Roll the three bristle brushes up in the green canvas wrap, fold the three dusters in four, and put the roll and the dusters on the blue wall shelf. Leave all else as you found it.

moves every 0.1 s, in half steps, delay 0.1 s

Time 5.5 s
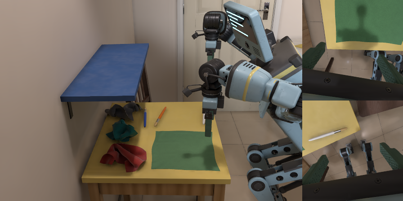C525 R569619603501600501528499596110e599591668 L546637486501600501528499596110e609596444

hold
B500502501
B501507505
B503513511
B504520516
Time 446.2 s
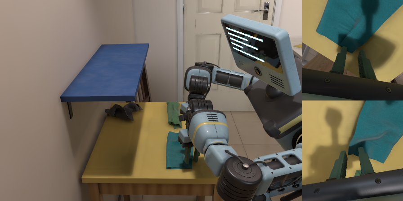C525 R536666529489599501412490454025e560626602 L529666477488599501595512529025e548624401

R490466506504466496503e504474500 L494444454502484502503
R484472507504466496500e504476500 L492446440504482502500
R482478507504466496500e504478500 L489450434504482502500
R480484505502466496500e500486494 L489456434502482502500
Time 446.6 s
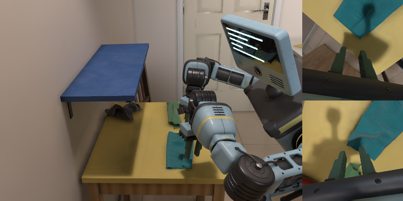C525 R533658531493600500427495432028e561620602 L527652466486599502590512543028e554618391

R478490505502464496500 L489462436502484502503
R480496505502464496500 L492466442502486502500
R482500503502464498503e498496494 L492466446502486502500
R482500503502466498500e500492496 L494470448500488502500
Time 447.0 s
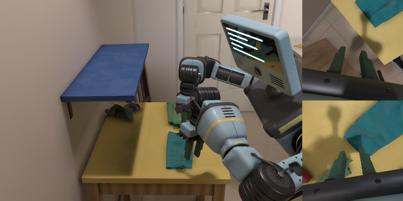C525 R529656532496600500447498415029e560619601 L525644453484599502584512553031e560617384

R480502503500466498500 L494472448502488500503
R480506503500466496500 L494476450502488500500
R480508503502466496500 L492480452502488502500
R480506503502468498500 L492484458500490502500
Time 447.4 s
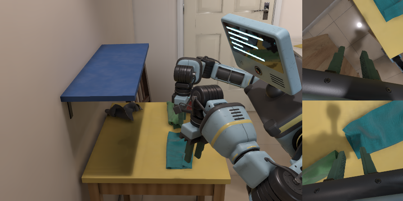C525 R525657533499600500470499405031e559620599 L524639442484599502579512560034e566617378

R484508501500474498500e498494494 L497488466500492500500
R488508500500482498500 L497492476500494500500e514496489
R492504500500488500500 L497496484
L500496492500498500500
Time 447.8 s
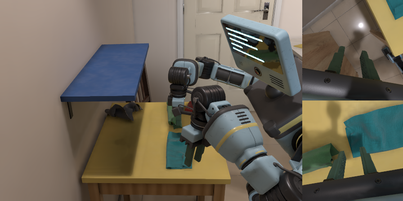C525 R522659533500600500487500401031e559620598 L523636435483599501575512565034e569616375

R500502500500498500500 L500500498
hold
hold
R500508500
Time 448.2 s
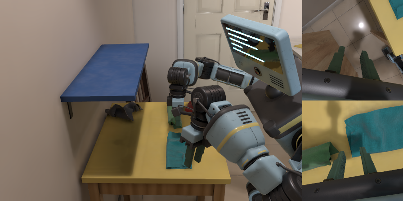C525 R522659533500600500489500401031e559620598 L523636435483599501575512565034e569616375

R500518500500498500503
R500532502
R500540502
R500544502
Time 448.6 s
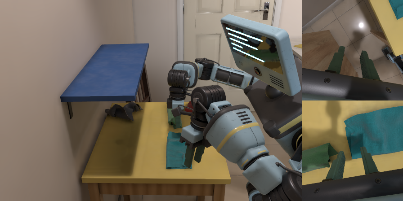C525 R522664533500600500490500400034e558623599 L523636435483599501575512565034e569616375

R500540502500498500500
R500532502
R500520500
R500510500
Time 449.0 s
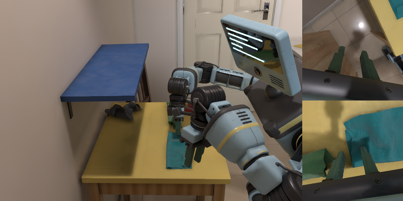C525 R522671533500600500491500400034e558626600 L523636435483599501575512565034e569616375

R500504500
hold
hold
R500504500498500500500
R500510498492500502500
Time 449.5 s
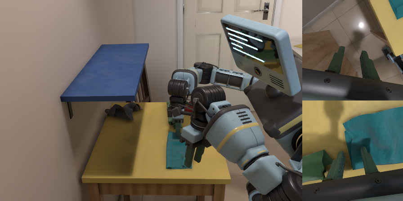C525 R522672533500600500491500400034e558627600 L523636435483599501575512565034e569616375

R500512498490500502500
R500510498
R500510498
hold
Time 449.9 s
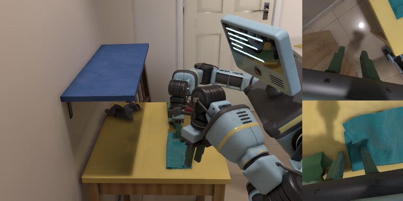C525 R522673533499600495491495401034e559629602 L523636435483599501575512565034e569616375

R500510498500500498494
R500508496
R500508492498500500495
R500508492
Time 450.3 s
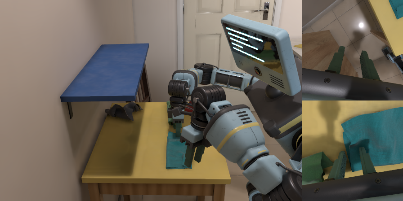C525 R522674533500600495491495401024e559629602 L523636435483599501575512565034e569616375

R500508494500500500493
R500506492
R500508494500500500496
R500508494
